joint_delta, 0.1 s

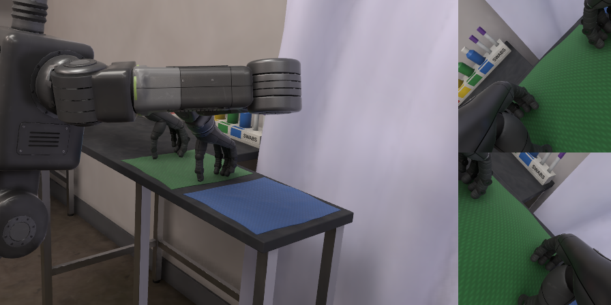R joints 107 41 -111 127 47 -68 87, 452 -101 15, 0 0 -100, 98 20 0, 56, tips 15 11 124, 21 80 125, 4 84 125, -12 81 122, -27 80 110. L joints 79 40 -80 126 41 -84 71, 458 86 15, 1 0 -100, -98 21 -1, 60, tips 15 -7 124, 21 -81 126, 4 -85 125, -12 -81 122, -27 -80 110. Torso joints 192. Base. Camera -374 -1076 445, 64 71 -28, 75 -65 7

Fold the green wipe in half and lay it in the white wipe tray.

R497500498500498501501482t500511500i500488500m500505500r500488500l500494499 L498500498499500501499495t500502500i500512500m500497500r500512500l499506499 B500500500
